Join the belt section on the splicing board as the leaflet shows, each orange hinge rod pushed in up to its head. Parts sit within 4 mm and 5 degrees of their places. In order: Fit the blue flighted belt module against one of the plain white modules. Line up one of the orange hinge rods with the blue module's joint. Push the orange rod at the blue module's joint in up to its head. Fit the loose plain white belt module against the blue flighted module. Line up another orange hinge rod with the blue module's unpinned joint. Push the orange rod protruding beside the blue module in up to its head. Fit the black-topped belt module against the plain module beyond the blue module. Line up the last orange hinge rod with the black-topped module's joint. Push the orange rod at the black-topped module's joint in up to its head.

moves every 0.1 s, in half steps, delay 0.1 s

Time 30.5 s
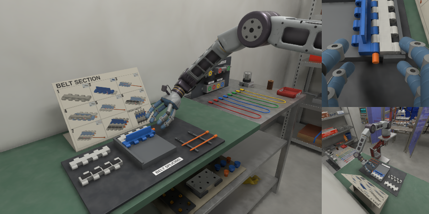C523 R492590455437559450437500578103t518439650i518558651m482558651r482442651e579499425

R500406502i500512496m500512496
R500408500t500495498
R500412500r500499499
R500432500t500501500
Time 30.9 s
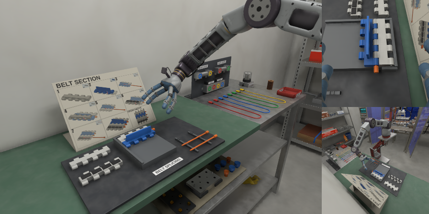C523 R492571455437560450437500578126t518428647i518570647m482570647r482430647e582485422

R500454500t500502500
R500478500
hold
hold
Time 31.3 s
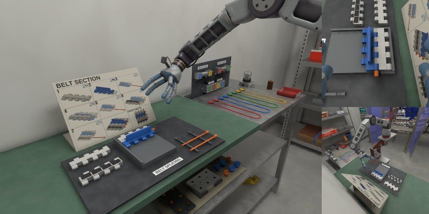C523 R492565455438560449437500578124t518430647i518570647m482570647r482430646e582482421

hold
R496502498500502500500
R483508496502506498500
R469516491502510496500
R452524487501514494500
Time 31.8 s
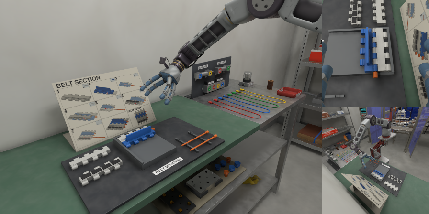C523 R487567454436561453441501581124t518430647i518570647m482570647r482430646e581482420

R437530481503520492500
R425536476503528490500
R418540471503532490500
R412544468503536490500
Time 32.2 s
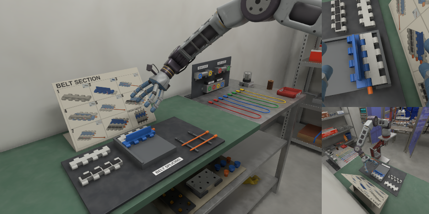C523 R474574450434566465456503590124t518430647i518570647m482570647r482430646e573485414

R407544460505542491500
R407546456505546491500
R412544451505548493500
R416542449504548496500
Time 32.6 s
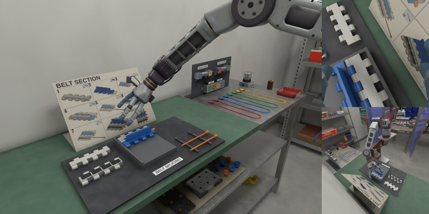C523 R454584442430571488486503599124t518430647i518570647m482570647r482430646e562487403

R423536444504550498500
R433534443504550502500
R445526440506548503500
R457524442507546505500
